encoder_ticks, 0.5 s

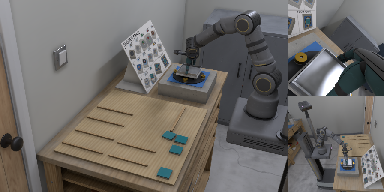R joints 13 22 -7 108 -52 44 110, 455 -238 120, 9 -5 -99, -1 -100 4, 81, tips 13 -19 99, 18 93 102, 4 94 103. Torso joints 584. Base. Camera 79 1462 947, 30 -81 -50, -93 -36 2
2195,2296,1973,3282,1459,2551,3302,81,13,-19,99,18,93,102,4,94,103,584,0,0,2048

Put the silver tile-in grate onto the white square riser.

2195,2300,1972,3281,1458,2548,3305,81,13,-21,99,18,94,102,4,95,103,584,0,0,2048
